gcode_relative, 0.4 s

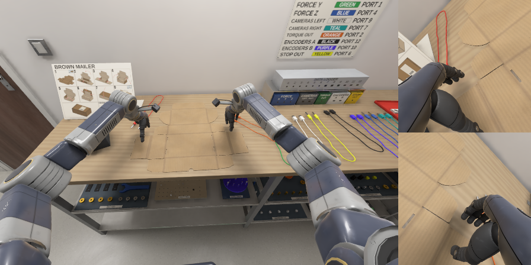R 698 -214 942, -16 -3 -99, 99 -2 -16, 51, tips 15 14 124, 21 80 125, 4 80 125, -12 81 122, -28 83 109. L 679 202 946, -15 4 -99, -99 1 16, 96, tips 15 12 123, 21 -106 124, 4 -106 125, -13 -107 122, -28 -104 102. Base. Head -5 44. Camera 117 -7 1470, 71 -6 -70, -9 -100 0

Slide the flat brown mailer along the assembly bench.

T1 G91 G1 X0.4 Y0.0 Z-0.4 A0.0 B0.0 C0.0 S51.7
T2 G91 G1 X2.3 Y0.1 Z-1.1
